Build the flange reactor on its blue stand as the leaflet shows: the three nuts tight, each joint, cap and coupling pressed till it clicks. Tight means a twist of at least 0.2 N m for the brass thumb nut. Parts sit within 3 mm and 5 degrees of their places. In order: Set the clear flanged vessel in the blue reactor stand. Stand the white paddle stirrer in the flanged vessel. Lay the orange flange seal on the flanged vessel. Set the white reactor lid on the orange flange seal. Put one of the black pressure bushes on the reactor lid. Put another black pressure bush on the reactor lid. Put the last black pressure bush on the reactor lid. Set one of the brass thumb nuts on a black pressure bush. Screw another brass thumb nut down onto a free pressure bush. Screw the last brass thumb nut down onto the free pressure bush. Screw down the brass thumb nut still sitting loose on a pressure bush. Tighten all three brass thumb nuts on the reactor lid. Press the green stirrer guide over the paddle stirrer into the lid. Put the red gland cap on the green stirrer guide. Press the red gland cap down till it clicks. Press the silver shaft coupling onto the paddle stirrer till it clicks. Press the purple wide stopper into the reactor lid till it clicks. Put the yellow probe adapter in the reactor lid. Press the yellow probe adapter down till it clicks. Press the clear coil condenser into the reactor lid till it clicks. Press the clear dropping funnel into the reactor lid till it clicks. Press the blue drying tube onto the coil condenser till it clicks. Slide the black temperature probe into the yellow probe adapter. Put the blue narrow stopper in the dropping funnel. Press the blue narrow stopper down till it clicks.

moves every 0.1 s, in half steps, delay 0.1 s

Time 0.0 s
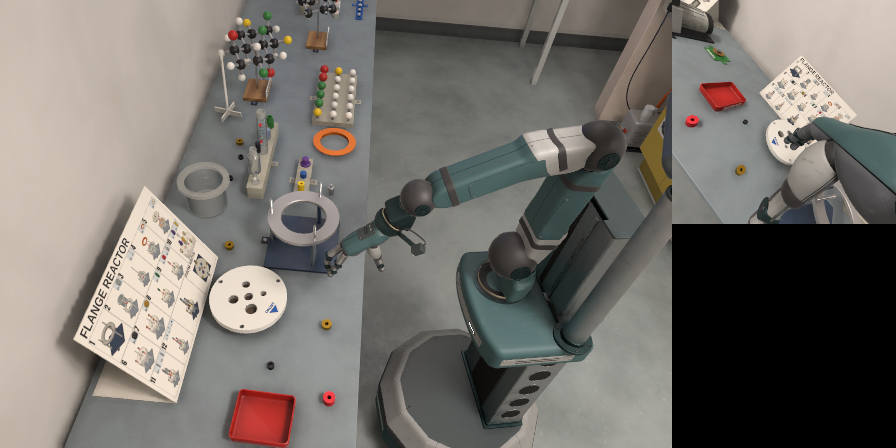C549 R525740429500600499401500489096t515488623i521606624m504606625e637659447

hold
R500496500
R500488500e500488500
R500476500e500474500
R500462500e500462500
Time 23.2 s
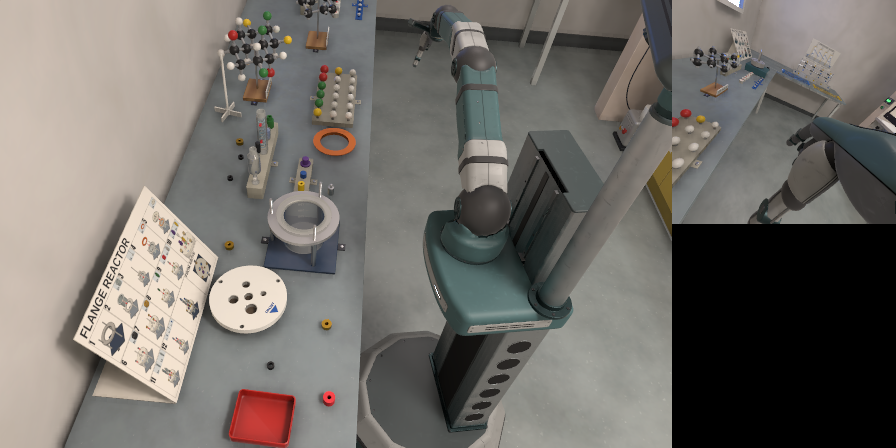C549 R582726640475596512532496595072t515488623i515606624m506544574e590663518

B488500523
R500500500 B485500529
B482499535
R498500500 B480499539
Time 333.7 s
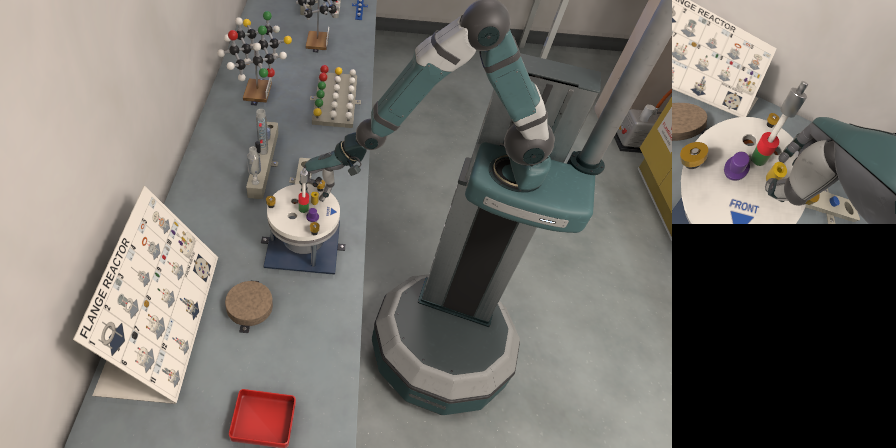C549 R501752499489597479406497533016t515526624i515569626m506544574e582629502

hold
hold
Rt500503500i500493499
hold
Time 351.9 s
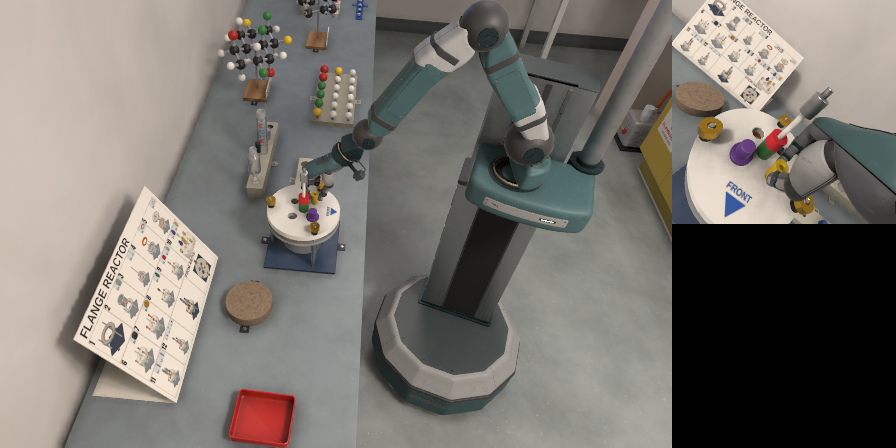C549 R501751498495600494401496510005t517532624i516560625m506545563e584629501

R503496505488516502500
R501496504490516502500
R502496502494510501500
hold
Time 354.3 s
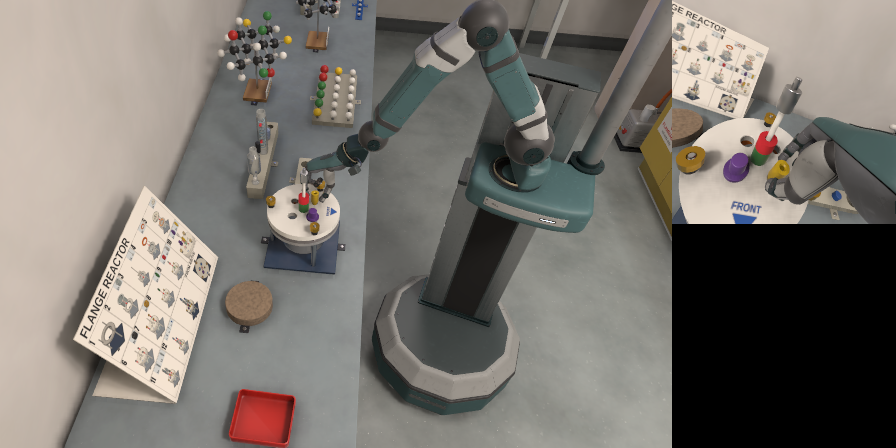C549 R501751499485596474408496539015t515526624i515568626m507543574e583629502

R502500502
R504498503
hold
hold
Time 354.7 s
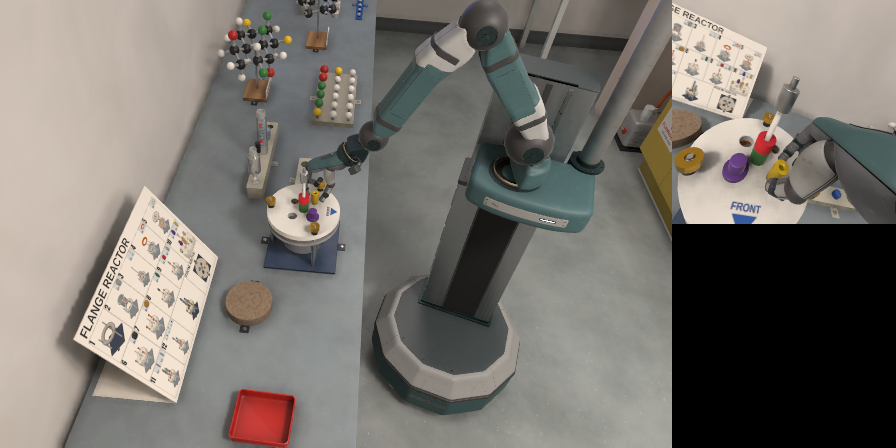C549 R501751499485596474408496539015t515526624i515568626m507543574e584629502

R500500502500500500500
hold
hold
hold
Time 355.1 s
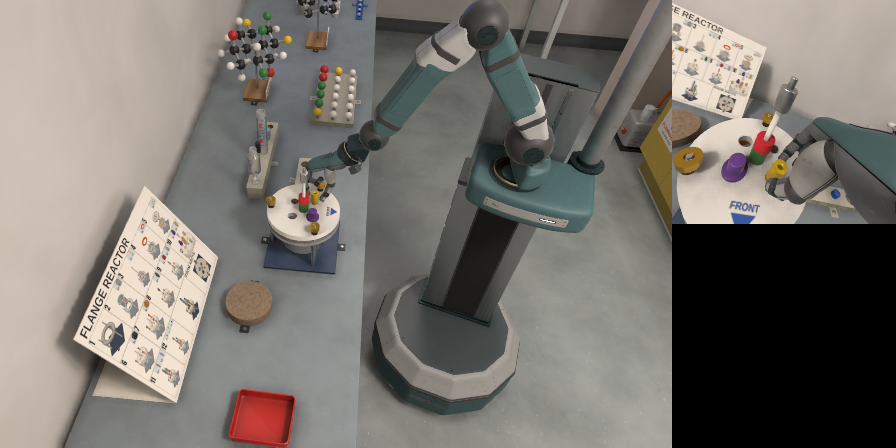C549 R501751499485596475408496539015t515526624i515568626m507543574e584629502

Rt500505500i500494500
hold
Rt500505500i500494500
Rt500504500i500494500
Rt500503499i500496499
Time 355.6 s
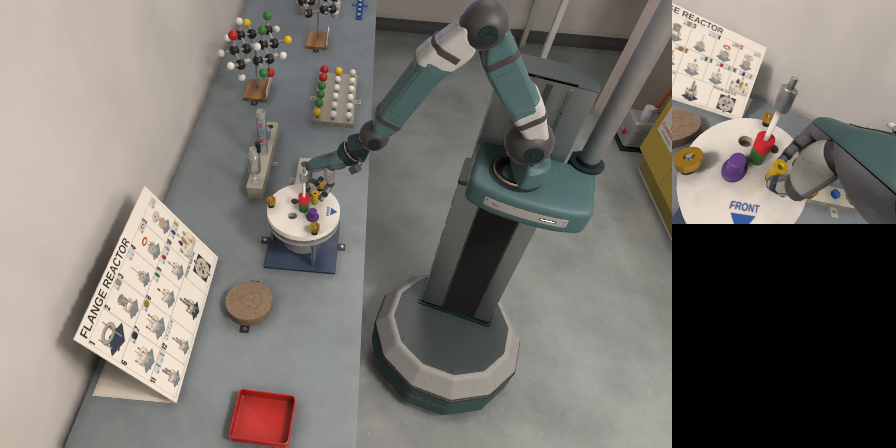C549 R501751499485596475408496539008t515530625i515563626m507543574e584629502

Rt501506498i501492497m500500498
Rt501510497i502489496m500500497
Rt501511497
R500498498t501512497m500500497
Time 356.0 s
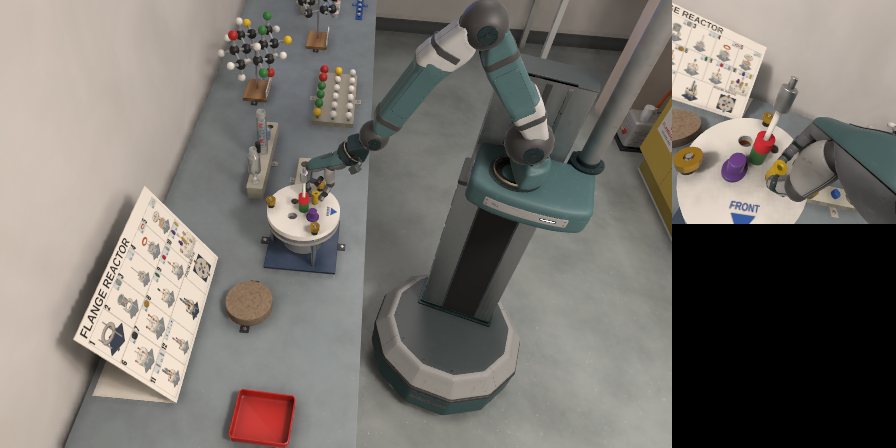C549 R501751499485596475408496539007t515530624i516561625m507543572e584629502

R500496498m500500497
R500496498t501511497m500500497
hold
Rm500500497
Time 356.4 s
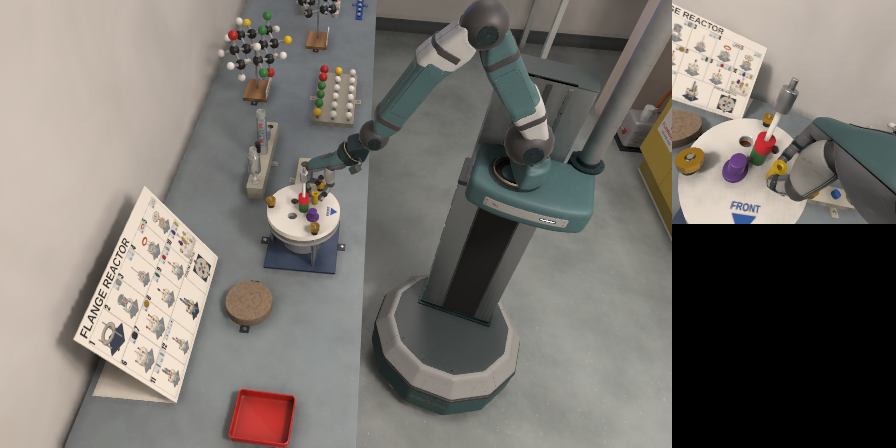C549 R501751499485596474408496539007t515530624i516561625m507544568e584628502

hold
hold
R500498500496504501500m500500497
R502498500493508505500
R502498500491510505500
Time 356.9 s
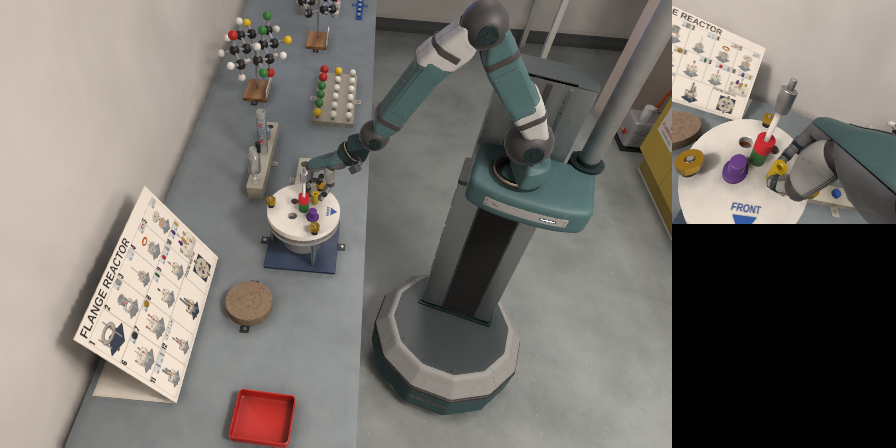C549 R501751499483595473409496542007t515530624i516561625m507544565e584628502

R502500502491510503500m500501498
R502502502
R502504500498502502500
R500506500
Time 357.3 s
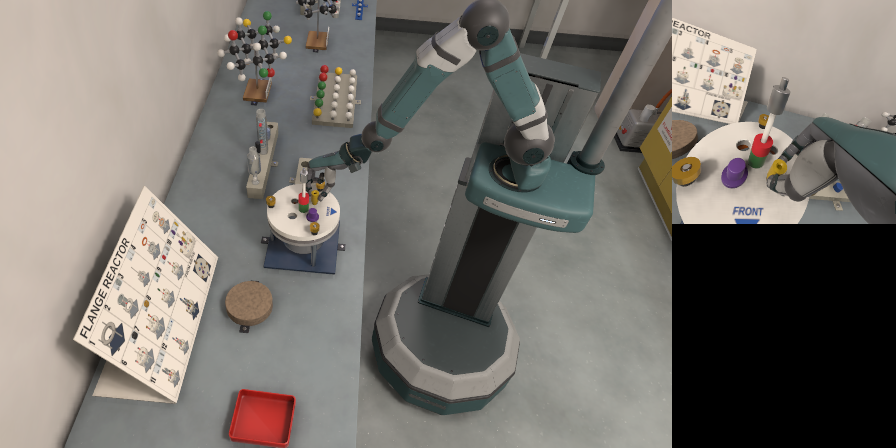C549 R501751499480593470411496546007t515530624i516561625m507545563e584629502

R500508500
hold
hold
hold
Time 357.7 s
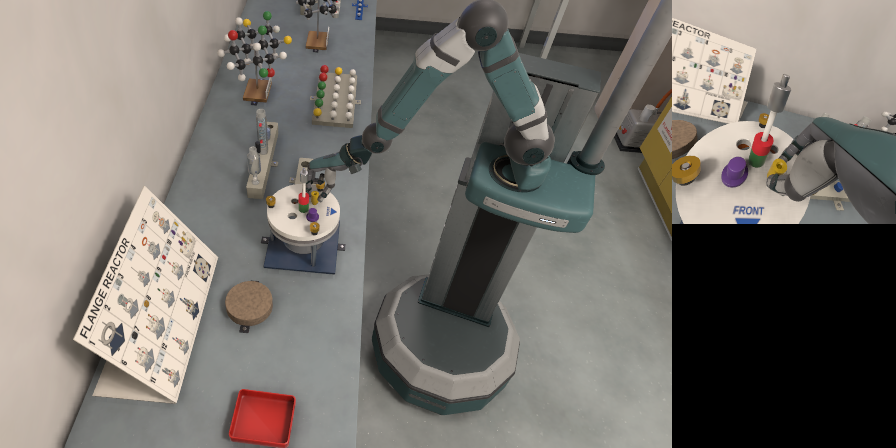C549 R501752499480593470411496546007t516531624i516561625m507545563e583629502

R500498500
R500494500
R500494500496504501500
R502496500491508505500
R502498500491510505500
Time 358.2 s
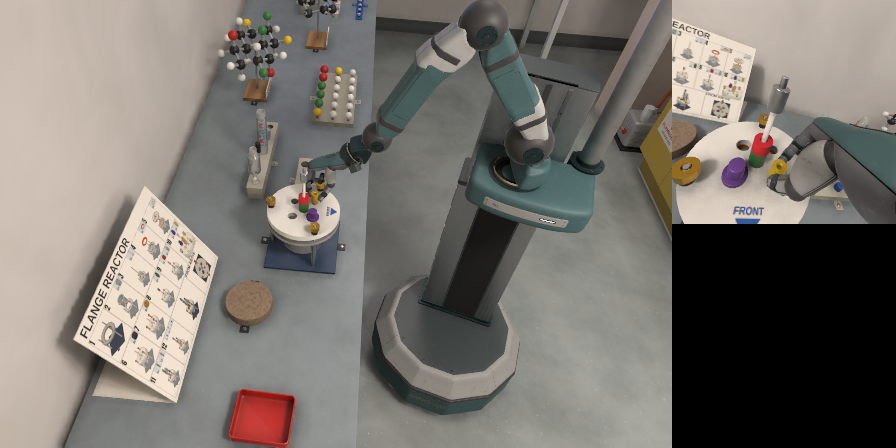C549 R501751499479593469412496548007t515531624i516561625m507545563e583629502

R502498500491508505500
R500502500495506503500
R500504500
R500506500
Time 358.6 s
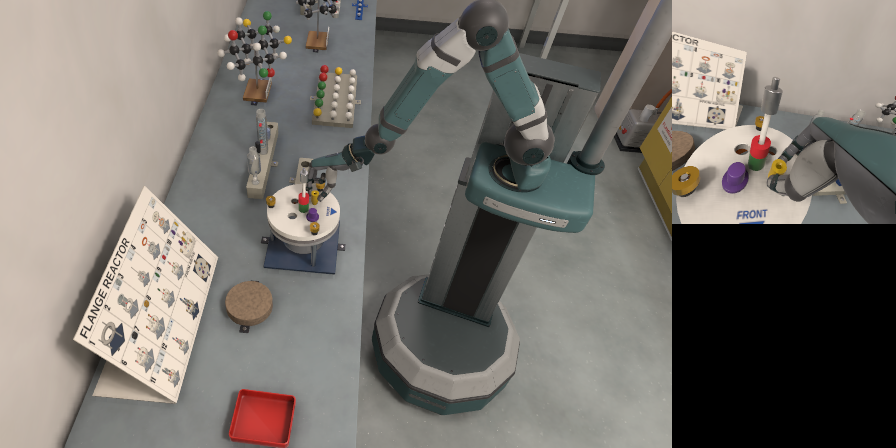C549 R501751499475590465415496553007t515531624i516561625m507545563e583629502

R500508500
hold
hold
hold
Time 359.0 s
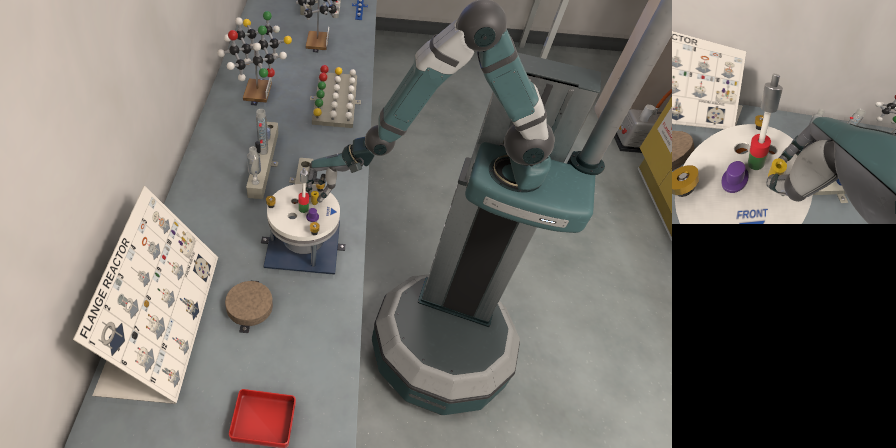C549 R501752499474590465415496553007t516531624i516561625m507545563e582629502

R500498500
R502494500
R502494500496504501500
R502496500493508505500
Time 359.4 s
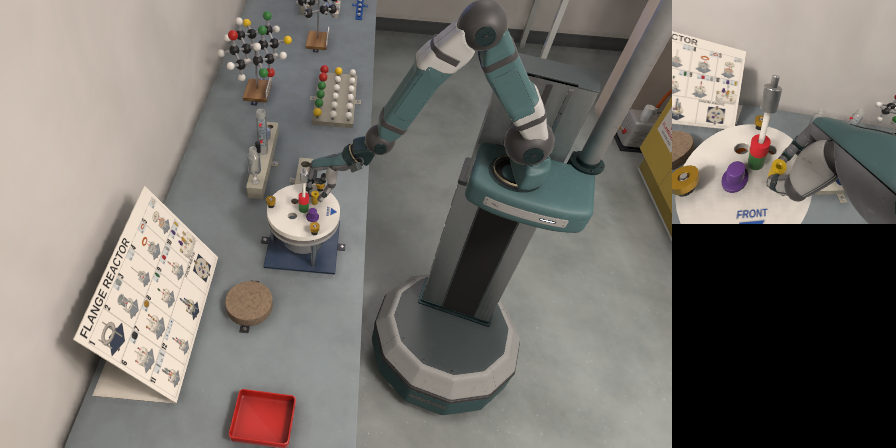C549 R501751499474590465416497554007t515531624i516561625m507545563e583629502

R502498500491508507500
R502500500493508505500
R500502500
R500504500498502502500
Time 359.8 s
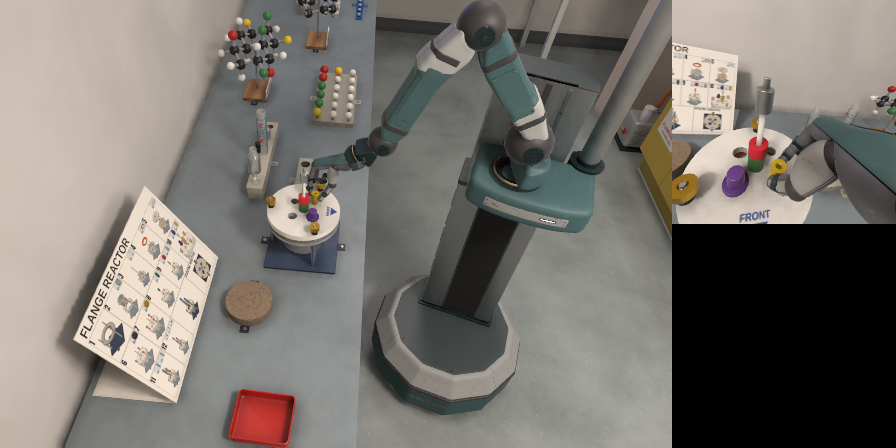C549 R501751499469587462418496558007t515531624i516561625m507545563e582629503

R500506500
R500508500
hold
hold
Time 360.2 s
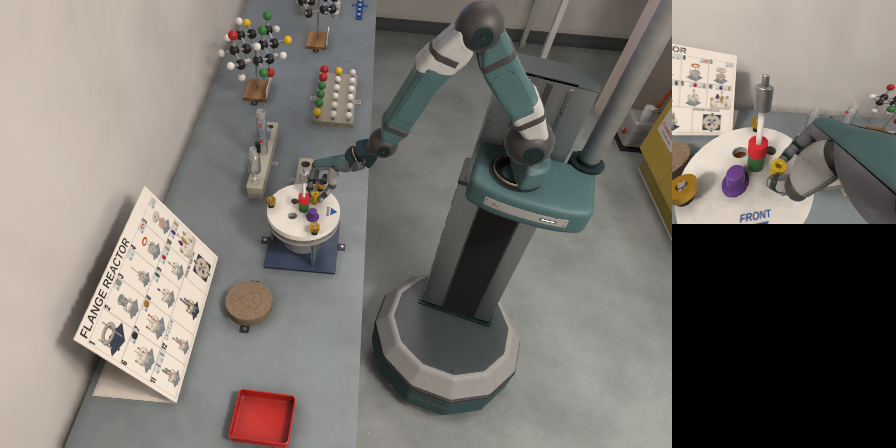C549 R501752499469587462419496558007t516531624i516561625m507545563e582630503

hold
R500498500t500513496i502487496
R500494500t500514496i502486496
R500492500
R500488500i502486495
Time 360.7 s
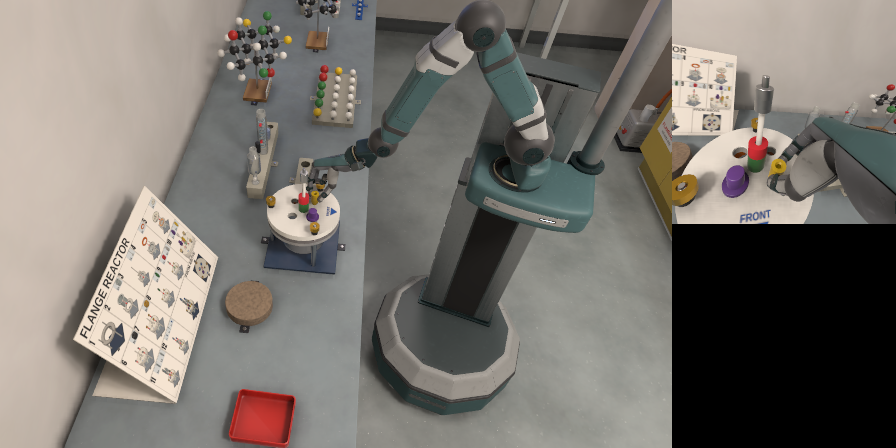C549 R501751499469587462419496558007t514531624i516561626m507545563e582629503

R500490500507494497500
R498494498513488494500
R496498497515484492500
R496498497517482492500
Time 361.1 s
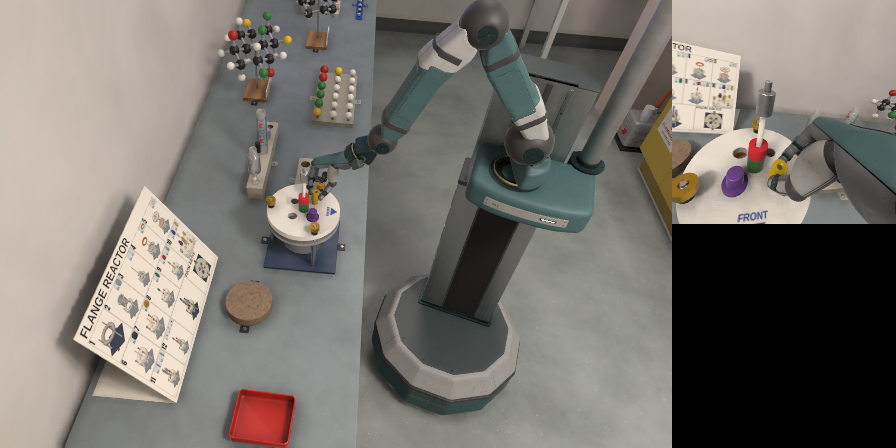C549 R501750499473590465415496553007t514531624i515561625m507545563e584628502

R498498498517482492500
R499498496515482492500
R497498495516482490500
R496498497515480492500
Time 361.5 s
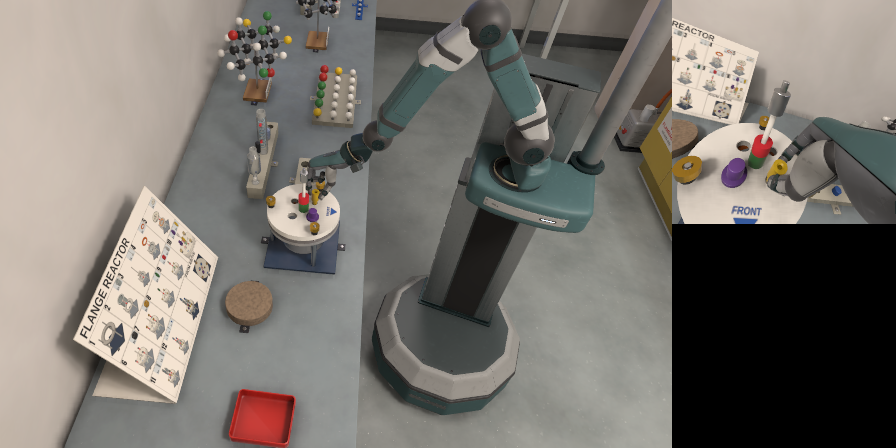C549 R501750499483595473409495541007t514531624i515561625m507545563e585628502

R498498498515482492500
R498500498513484494500
R498504498
R500508500502496498500
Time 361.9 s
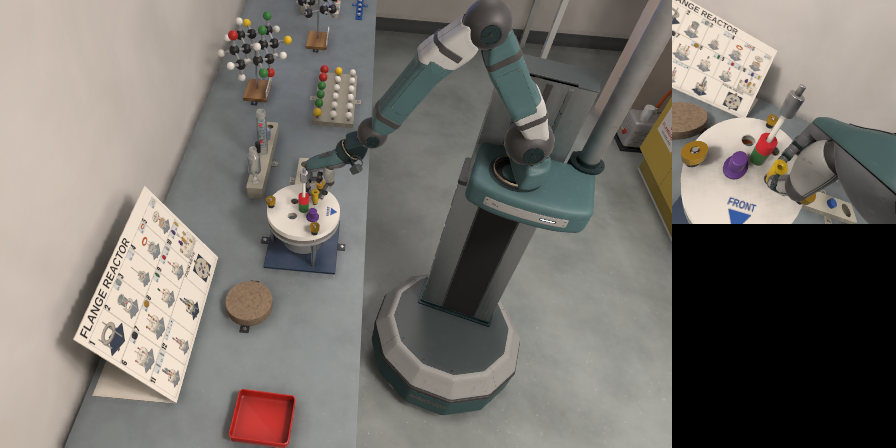C549 R501750499490598481404496529007t515531624i515561625m507545563e585628502

R500510500
R500512500500500500500
R500514500
R502516500
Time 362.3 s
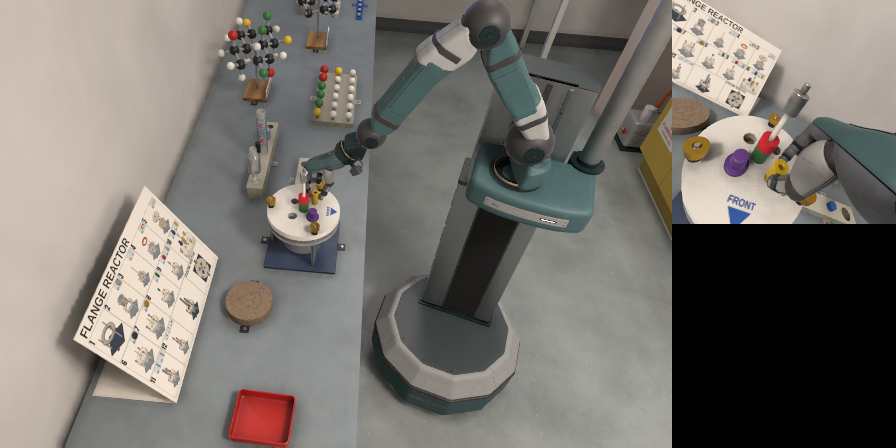C549 R501751499490598482404496529007t515531624i516560625m507545563e584629502

hold
hold
hold
R500502500
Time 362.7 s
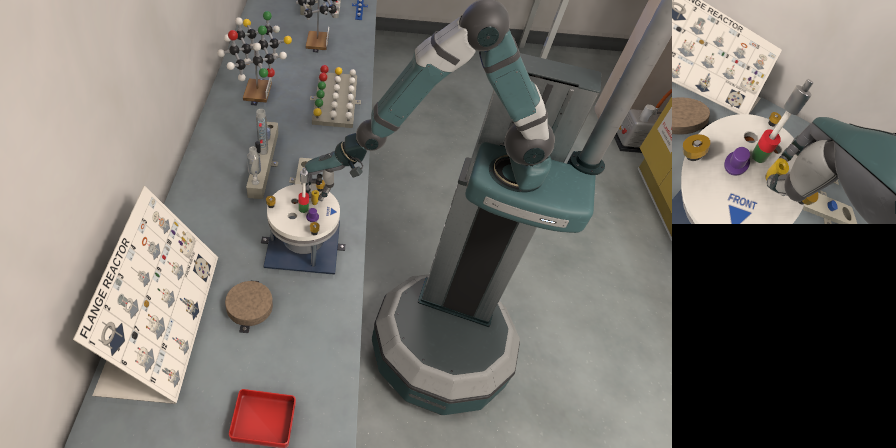C549 R501751499490598482404496529007t515531624i516560625m507545563e583629502

R500498500
R500494500
R500490500
R502492500496506501500
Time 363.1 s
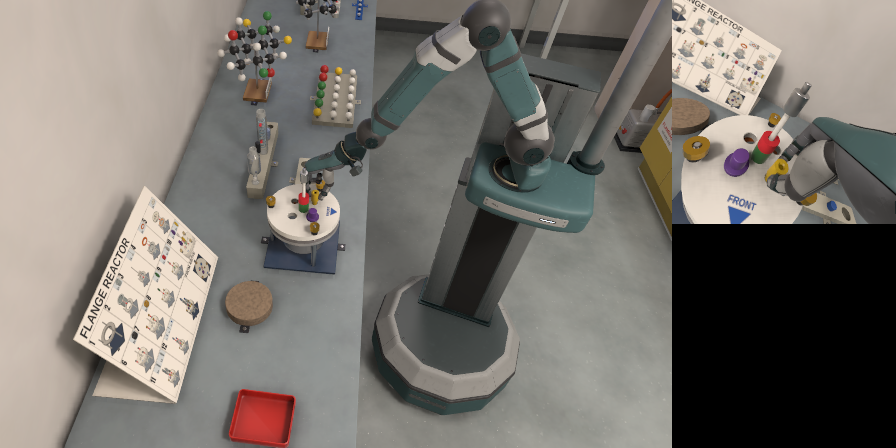C549 R501750499490598482404496529007t515531624i516560625m507545563e585628502

R502498502491510503500
R502500502491512503500
R502502502491510503500
R500504500493508503500
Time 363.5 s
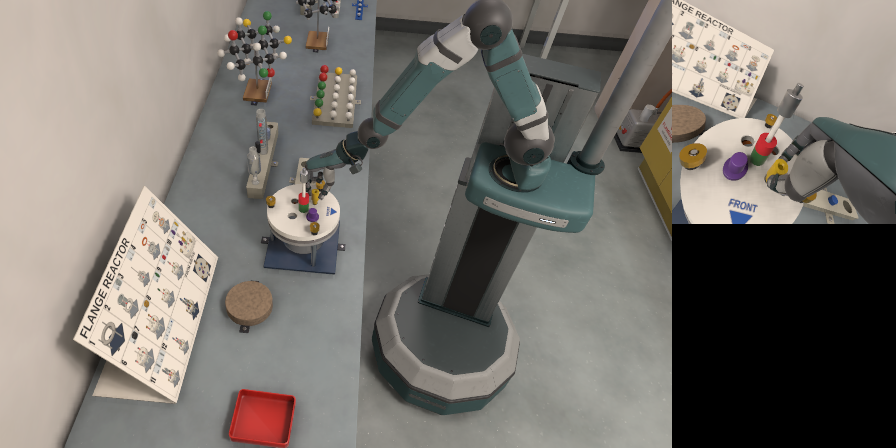C549 R501750499487596477407496536007t515531624i516560625m507545563e585628502

R500508500
R500508500500500500500t502515495i502487496
R500508500
R500510500
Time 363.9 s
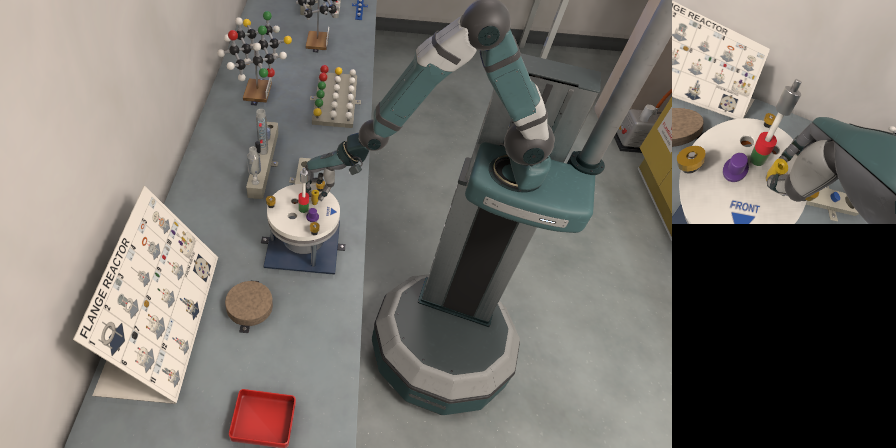C549 R501751499486596476407496537007t515531624i515561625m507545563e584629502

R500512500
hold
hold
hold
